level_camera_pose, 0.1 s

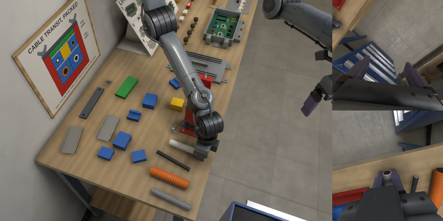R 134 881 427, 0 100 0, -39 0 -92, 24. L 459 617 453, 0 100 0, 96 0 27, 94. Base. Camera 894, 0 81 58, 100 0 0
R533720357500600500461500408024 L615654363500600500596500527094 B500500500

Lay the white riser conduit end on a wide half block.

R533720357500600500461500408020
